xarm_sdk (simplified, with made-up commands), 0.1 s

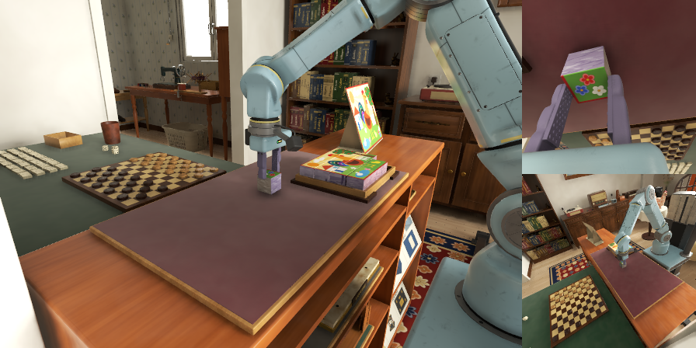R 537 75 66, 0 1 -100, 0 100 1, 39. Base. Camera 125 609 309, 58 -74 -34, -78 -62 0
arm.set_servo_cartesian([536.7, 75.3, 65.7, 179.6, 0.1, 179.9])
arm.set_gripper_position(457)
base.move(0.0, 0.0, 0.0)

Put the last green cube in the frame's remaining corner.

arm.set_servo_cartesian([536.9, 74.8, 89.6, 179.7, 0.1, 179.9])
arm.set_gripper_position(342)
base.move(0.1, 0.2, 0.0)
